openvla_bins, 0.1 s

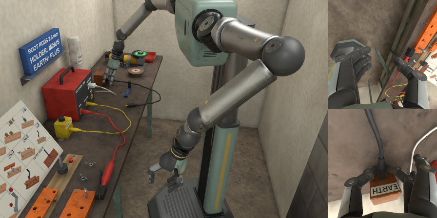R -361 -200 1931, -30 88 36, -7 36 -93, 18, tips 0 -20 144, 23 78 145, 0 16 145, -23 78 146. L -9 260 1022, -37 76 53, -93 -28 -25, 51, tips 0 36 145, 23 -35 146, 0 -34 147, -23 -33 147. Base. Camera 900, 3 -85 -53

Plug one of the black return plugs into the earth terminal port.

126 127 128 128 128 128 5 128 131 126 128 128 128 128 124 124 128 128 128 128 128 128 128 128 128 105 128 128 128 128 128 128 128 128 128 128 128 128 128 128 128
